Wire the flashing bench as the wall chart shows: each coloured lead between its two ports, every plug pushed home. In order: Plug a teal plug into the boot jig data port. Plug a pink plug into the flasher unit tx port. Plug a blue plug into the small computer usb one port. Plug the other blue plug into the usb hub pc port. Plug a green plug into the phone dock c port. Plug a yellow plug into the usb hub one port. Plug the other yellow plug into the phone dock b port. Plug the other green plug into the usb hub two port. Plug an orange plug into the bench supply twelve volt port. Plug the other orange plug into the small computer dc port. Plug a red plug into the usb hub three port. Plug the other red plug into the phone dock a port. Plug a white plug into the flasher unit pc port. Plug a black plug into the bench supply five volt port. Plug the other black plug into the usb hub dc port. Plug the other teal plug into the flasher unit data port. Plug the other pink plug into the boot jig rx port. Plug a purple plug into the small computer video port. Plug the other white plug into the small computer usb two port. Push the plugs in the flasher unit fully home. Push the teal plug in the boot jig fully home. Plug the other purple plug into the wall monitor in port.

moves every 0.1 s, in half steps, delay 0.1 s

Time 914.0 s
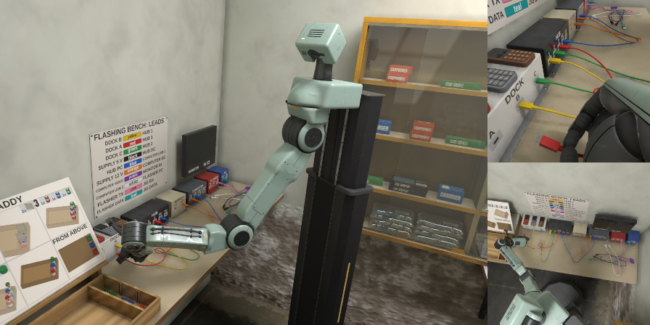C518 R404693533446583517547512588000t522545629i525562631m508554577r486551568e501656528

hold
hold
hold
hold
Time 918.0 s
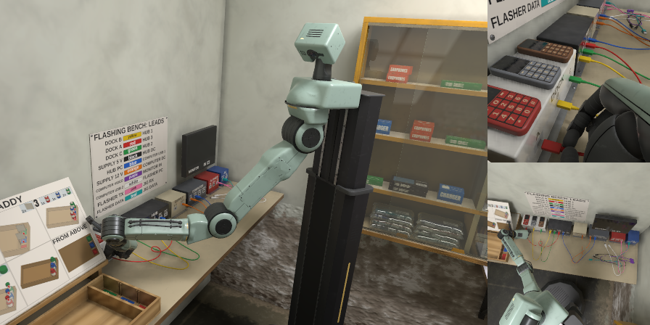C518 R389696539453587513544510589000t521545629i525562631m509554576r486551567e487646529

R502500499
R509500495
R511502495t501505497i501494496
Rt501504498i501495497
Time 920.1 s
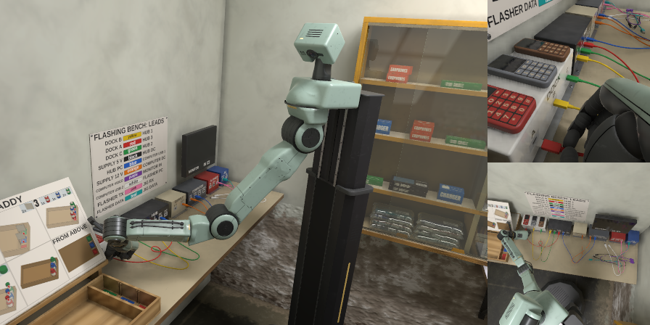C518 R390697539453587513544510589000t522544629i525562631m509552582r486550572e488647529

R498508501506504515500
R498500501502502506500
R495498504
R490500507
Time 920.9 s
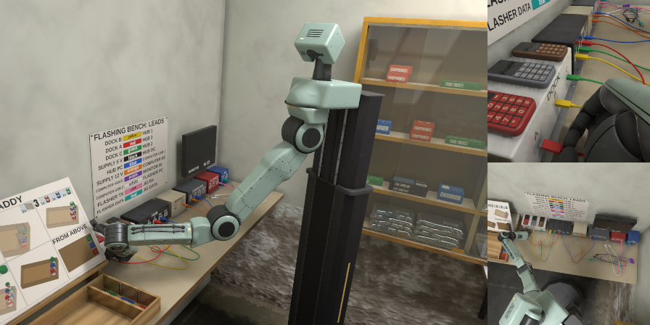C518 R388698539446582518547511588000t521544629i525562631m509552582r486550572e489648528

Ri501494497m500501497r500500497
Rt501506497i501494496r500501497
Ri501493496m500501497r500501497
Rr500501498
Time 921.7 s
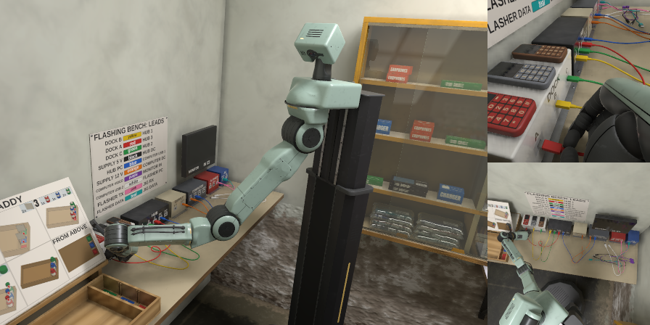C518 R388697540445581520547510588000t521544629i525562631m509554576r486551568e489648528

R492496502501500502500
hold
hold
R487500504t502507497i502492495
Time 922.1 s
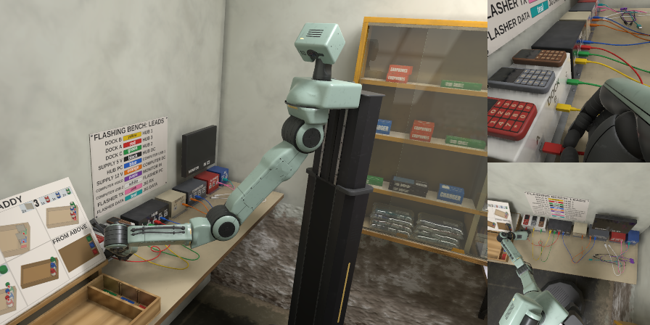C518 R388696540444580522547510587000t521544629i525562631m509554576r486551568e489648528

R481500508t502509496i502490494
R478498509
R476500511t502510496r500500499
hold
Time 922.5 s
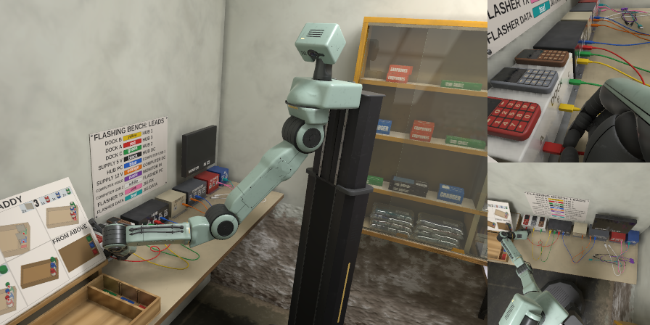C518 R387696540444580522548509587000t521545629i525563631m509554576r486551568e488646527

hold
R479500508
R478500511
hold
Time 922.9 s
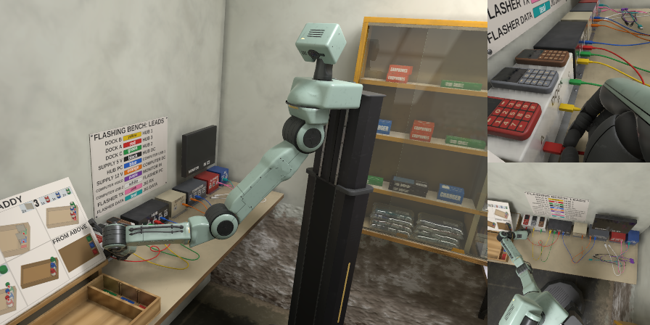C518 R387696540444580522548509587000t521545629i525563631m509554576r486551567e487646527

R479500508t502509496i502489494
R485500505t502507496i502492495m500500501r500500502
R494500500t501501499i500501498m499499506r500499506
R496500499t500495500i498509499m499500507r501497509
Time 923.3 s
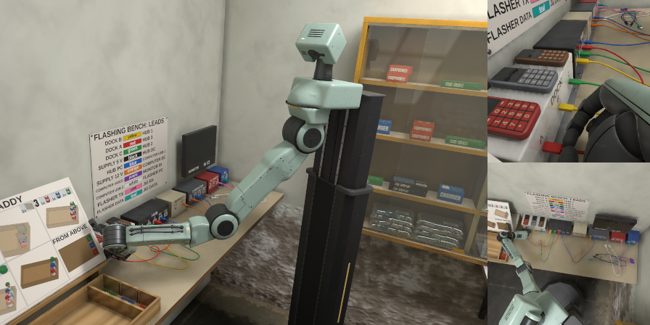C518 R387696540444580522548509587000t522545629i527563631m509554576r486551568e488646527

Rt500493501i498511500m500498510r500499507
Rt500493501i498512501m500500507r500499506
R502498499t500497500i498505500m500500506r500499504
Ri499501500
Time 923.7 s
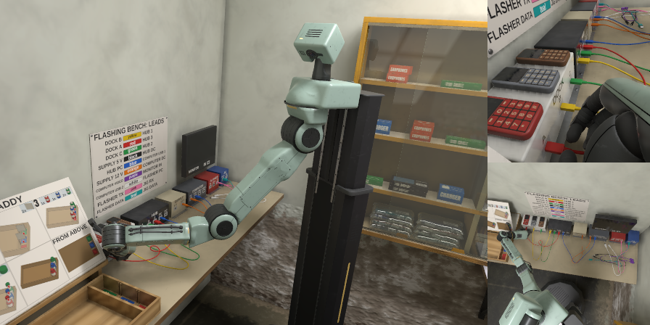C518 R386696540444580522548510587005t522539629i524574630m508552587r486549577e488646527

hold
hold
Ri500499500
R501500502
hold
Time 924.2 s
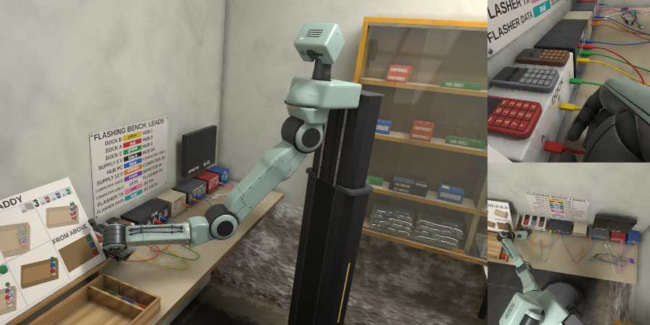C518 R387696540444580522547510587006t522538628i524575630m508552590r487548579e488647527

hold
hold
hold
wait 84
R501486498
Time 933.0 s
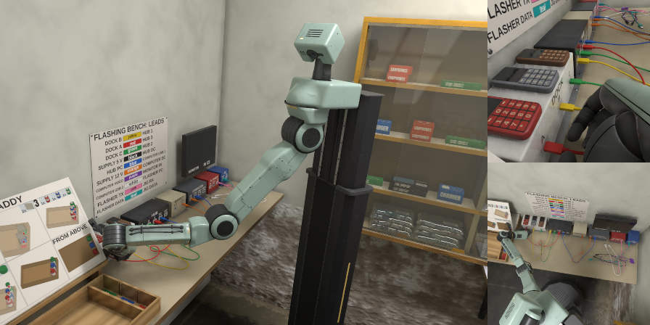C518 R387696540444580522547510587006t522538628i524575630m508552590r487548579e488647527

R507470494
R517456489
R529450485499498498500
R534460488501482496500
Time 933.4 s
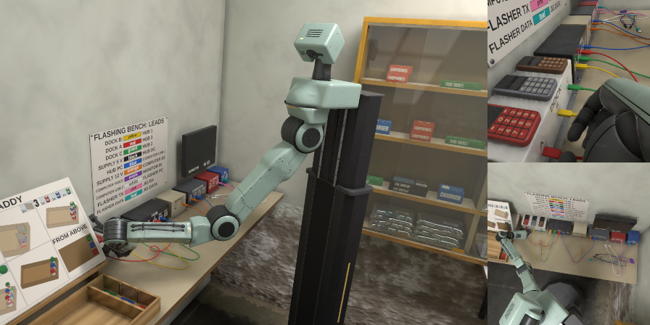C518 R389690539444580521547510587006t522538628i524575630m508552590r487548579e489648527

R536476494502464491500
R537484497501456489500
R537484497503456489500
R537484497505456490500
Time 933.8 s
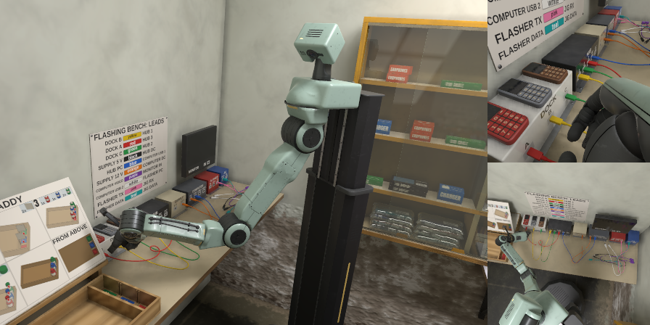C518 R396684536445583509527507596006t522538628i524574630m508552590r487548579e501656530

R534484496503456491500
R534484496503456491500
R534484496506456492500
R534486496508456491500
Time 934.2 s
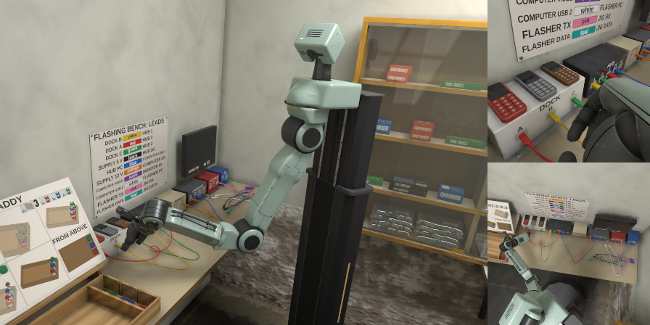C518 R404680535451587494494503600006t522538628i524574630m508552590r487548579e513664536

R532486497507460494500
R520490498503476497500
R506496500501492498500
hold
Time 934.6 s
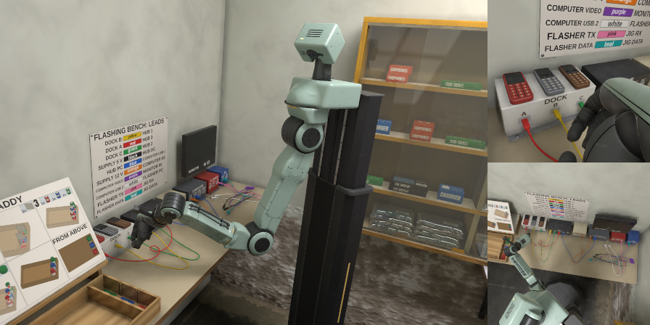C518 R411677534458590486467500595006t522538628i524574630m508552590r487548579e521667540

R500502500500500500500
hold
hold
B494500500
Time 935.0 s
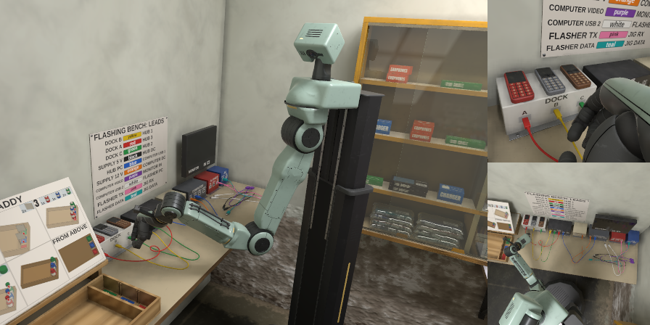C518 R411677534459590486467500594006t522538628i524574630m508552590r487548579e521667540

B484500500
R502498501 B472500501
B461500501
B453500501
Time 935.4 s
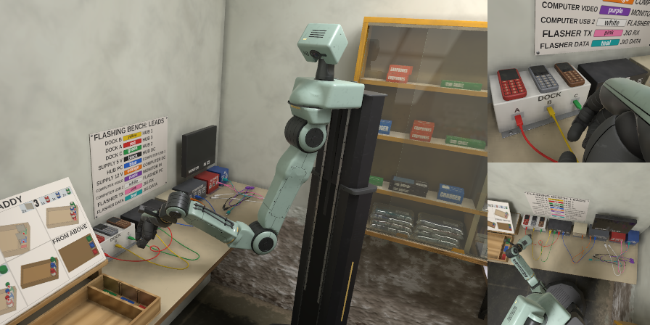C518 R417678537459590486467500594006t522538628i524574630m508552590r487548579e527667543

B448500501
B445500501
B446500501
B449500501
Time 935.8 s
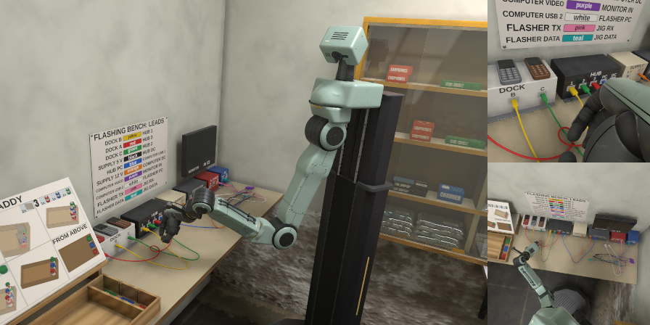C518 R437677547459590486466500594006t522538628i524574630m508552590r487548579e547667553

B455500501
B464500501
B475500500
B487500500
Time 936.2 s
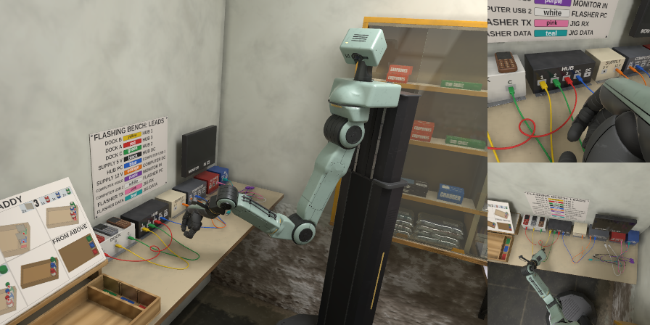C518 R455677556458590485466500594006t522538628i524574630m508552590r487548579e564667562

B497500498
B501500493
B501500487
B500500480
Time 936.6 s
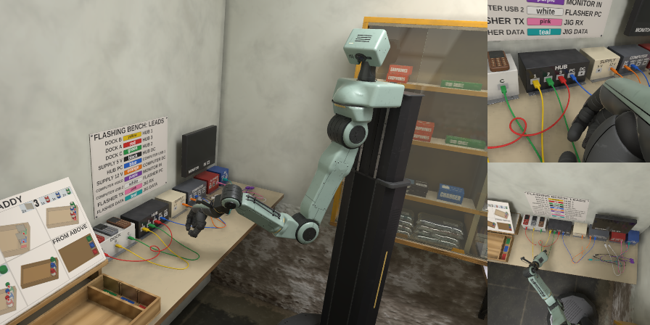C518 R457677559459590486467500594006t522538628i524574630m508552590r487548579e567667564

R501498504 B500500473
B500500466
B500500460
B500500455
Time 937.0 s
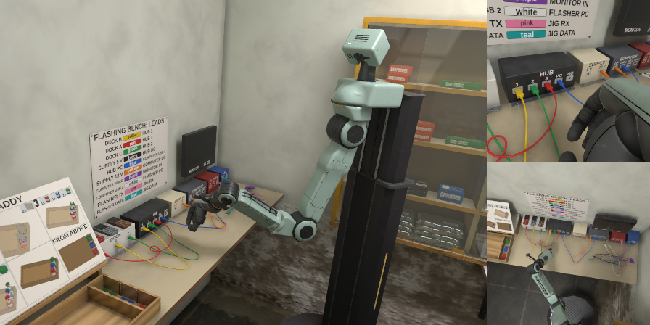C518 R455677572458590489474500597006t522538628i524574630m508552590r487548579e565667568

B500500451
B500500447
R501500502 B500500442
B500500438
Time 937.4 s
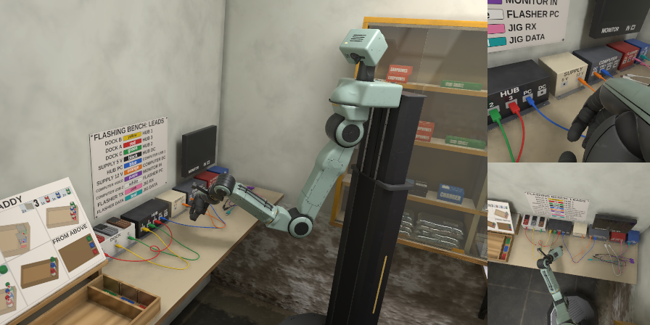C518 R455677595456590495489500599006t522538628i524574630m508552590r487548579e563667576

B500500436
B500500434
B500500433
B500500432
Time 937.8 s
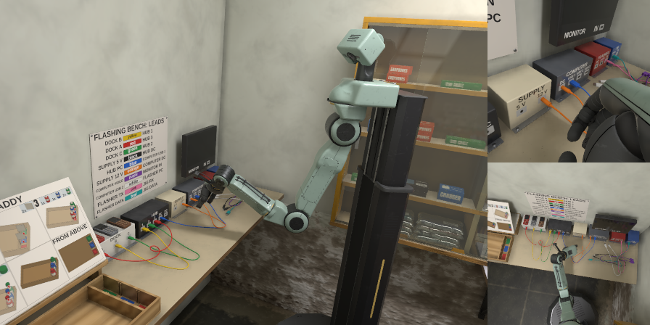C518 R460677626456590504508500600006t522538628i524574630m508552590r487548579e563667586

B500500432
B500500432
B500500433
B500500436
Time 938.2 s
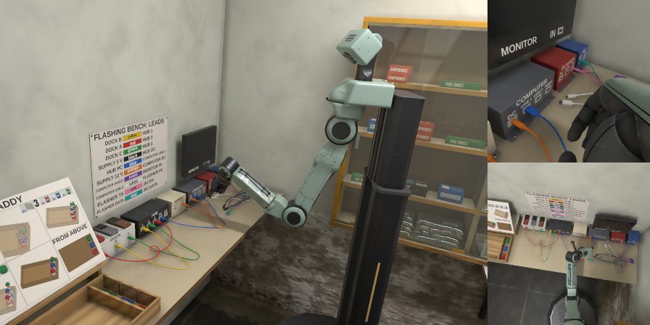C518 R472677658458590513529500596006t522538628i524574630m508552590r487548579e564667597

B500500439
B500500442
B500500445
B500500449
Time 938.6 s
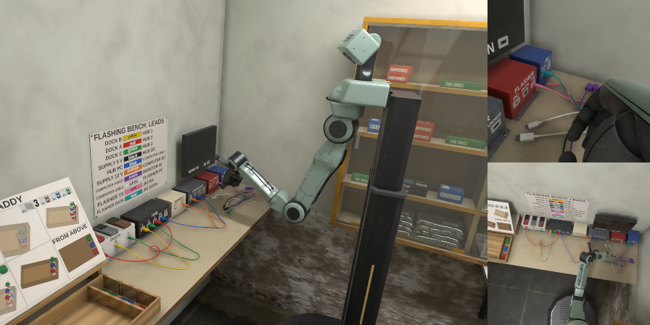C518 R489677683461590520546500589006t522538628i524574630m508552590r487548579e568667606

B500500455
B500500461
R499498498 B500500466
B500500472
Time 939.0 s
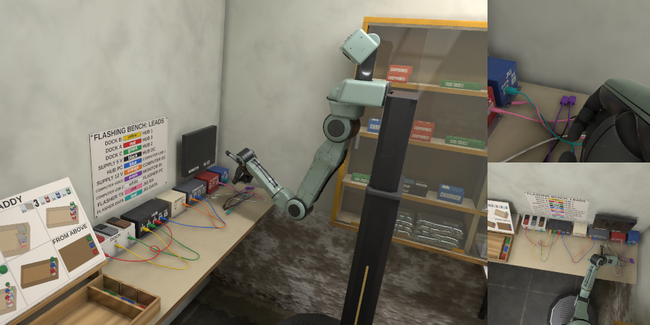C518 R504677700465590526558500581006t522538628i524574630m508552590r487548579e571667613

R498500499 B500500478
B500500485
R498500499 B500500492
hold
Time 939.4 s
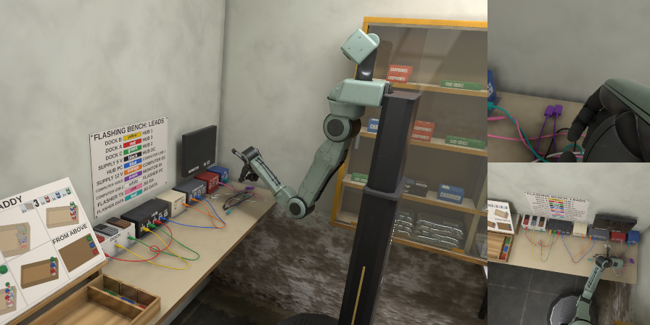C518 R512677707466590528564500577006t522538628i524574630m508552590r487548579e573667616

hold
hold
R484512509501482502500
R466522519501464502500
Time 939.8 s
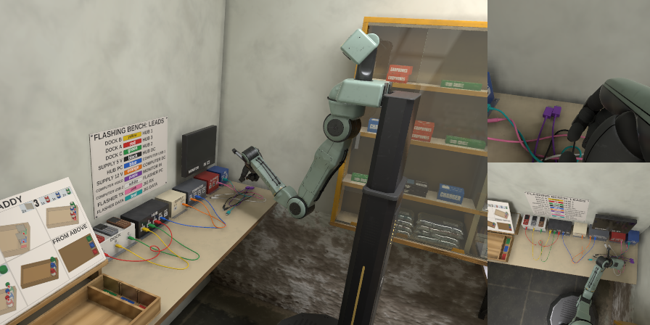C518 R512677708466590528563500578006t522538628i524574630m508552590r487548579e573667616

R461526522501458502500
R461526522503456503500
R461528522504456505500
R461528522502458506500
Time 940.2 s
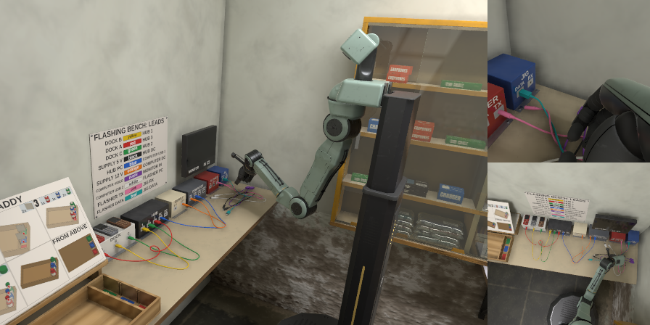C518 R503683712458589516535500594006t522538628i524574630m508552590r487548579e576668617

R459526523501458504500
R459526523501456504500
R461528524502456506500
R465530521500458506500
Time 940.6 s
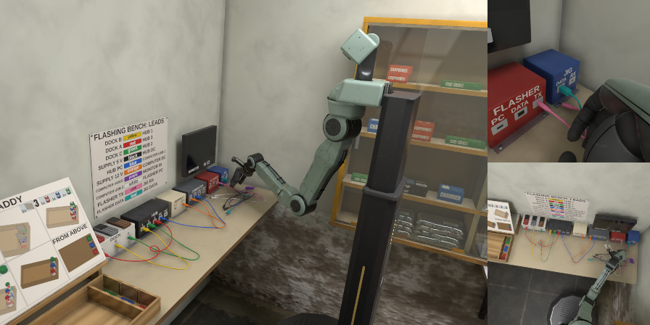C518 R493689716453588501503500600006t522538628i524574630m508552590r487548579e576667621

R472536517499458504500
R481540512499460504500
R492526507501476504500
hold
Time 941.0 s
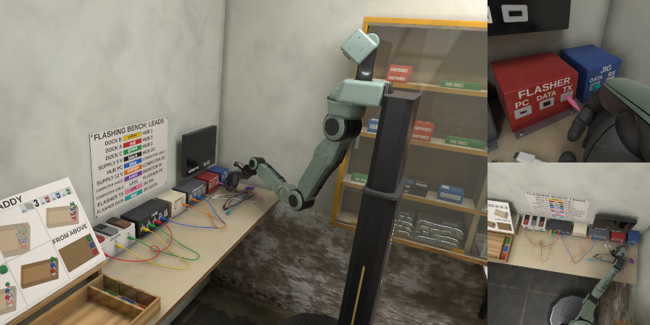C518 R487697719453587486474501596006t522538628i524574630m508552590r487548579e575664628

hold
hold
R500502500
hold
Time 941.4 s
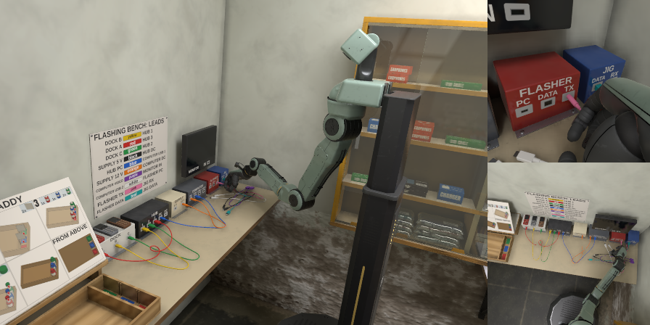C518 R487697719452587487473500596006t522538628i524574630m508552590r487548579e575664628

hold
hold
hold
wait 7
R490500486
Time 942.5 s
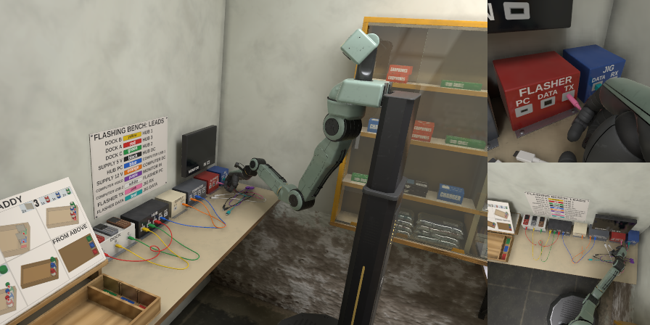C518 R487697719452587487473500596006t522538628i524574630m508552590r487548579e575664628

R482500476
R486500481
hold
R500500500498498501500
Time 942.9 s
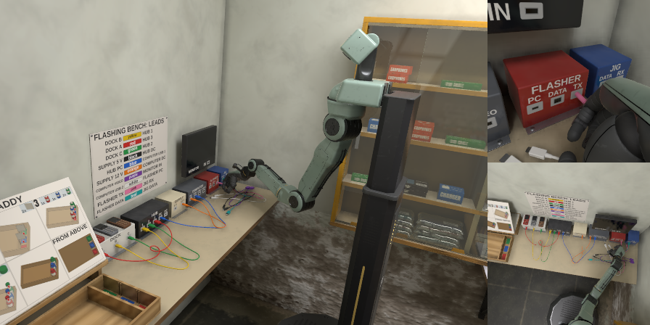C518 R485697715452587487473500596006t522538628i524574630m508552590r487548579e575665626

hold
hold
hold
R480520496
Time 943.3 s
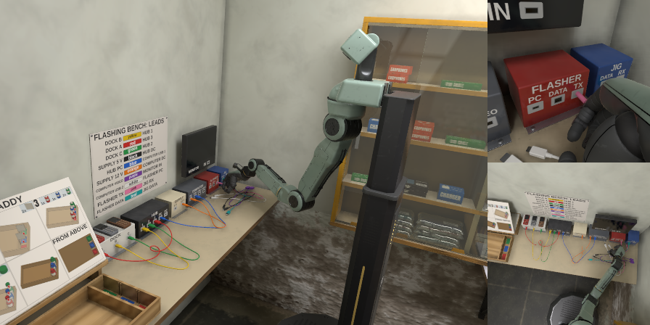C518 R485698715452587486472500596006t522538628i524574630m508552590r487548579e575665627

R464542492500502500500
R473544493
R493532498
R501518498
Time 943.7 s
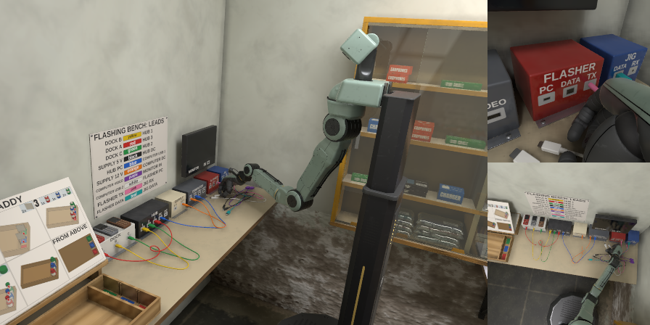C518 R480705714452587486473501596006t522538628i524574630m508552590r487548579e573664627

hold
hold
Rt499500501
hold
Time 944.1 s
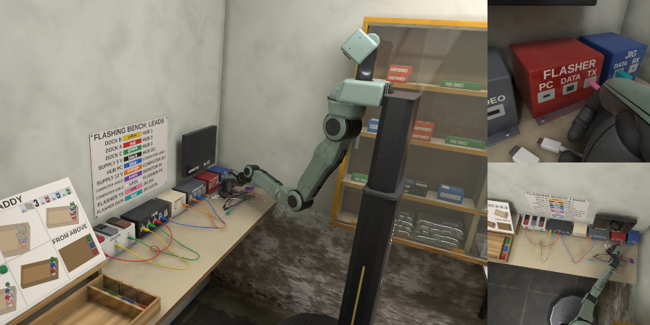C518 R480706714452586486473500596006t523539628i524574630m508552590r487548579e573664627

Rt499500500i500499500m500500499
Rt500502499i501496499m500500497r500501497
Rt500504498i501495498m500499496r500500496
Rm500500496
Rt500504499i500497499m500500496r500500497
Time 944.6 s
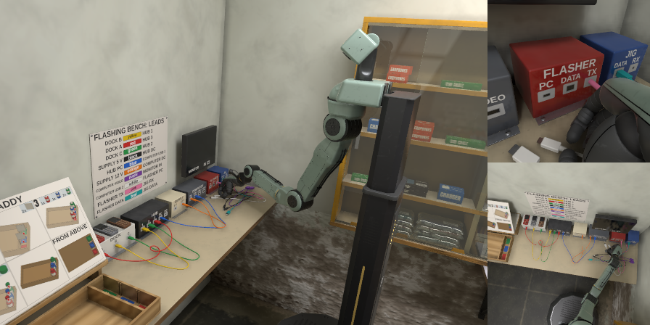C518 R480706714452586486473500596001t523541627i525570629m508552586r487548576e573664626

R500504500m500500496r500500497
Ri500498500m500500496r500500497
Rt499502500i500498500m500500496r500501497
Rt499502500m500500496r500501497
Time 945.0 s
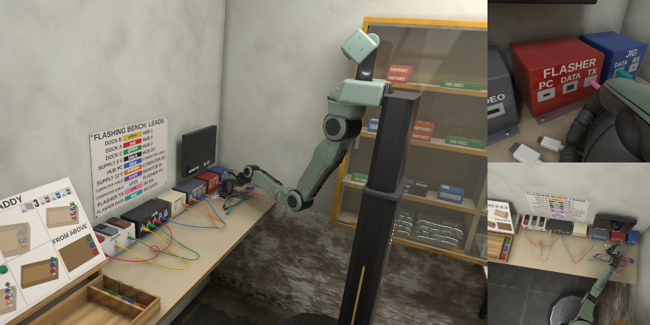C518 R480706714452587486473500596000t523544626i525568628m508552581r487548573e573664627

Rt499503500i500498500m500500496r500501497
Ri500498500m500501497r500501497
Rt500502500
Rt500502500i500498500m500502499r500501498
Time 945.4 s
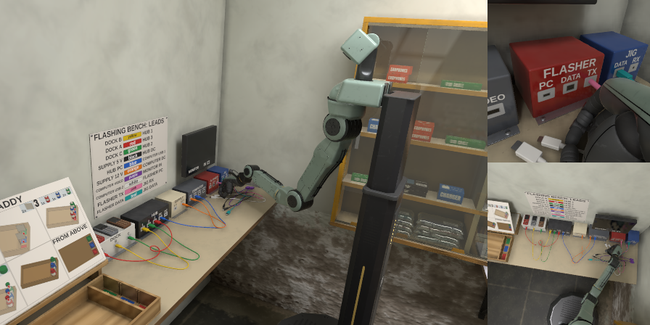C518 R480706714452586486473500596000t523546626i525565629m508553577r486550569e573664627

Rm500501499r500502499
Rt500503500
R500500500i501498499
hold
